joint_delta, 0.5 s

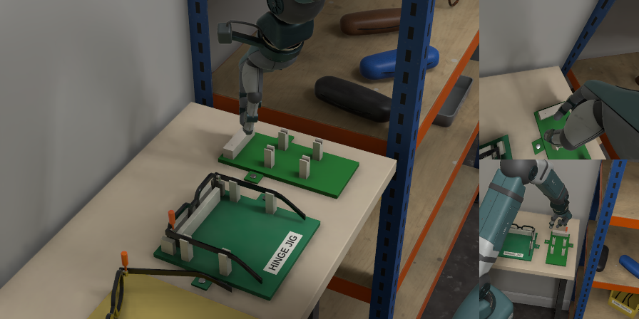R joints 3 36 103 19 35, 624 6 84, -14 35 -93, 81 -50 -31, 10, tips 15 29 125, 16 65 125, 6 43 74. Torso joints 612. Camera -121 633 775, 61 -50 -62, -65 -76 -3

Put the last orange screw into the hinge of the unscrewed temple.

R514512479430294499t500500500i500500500m500500500
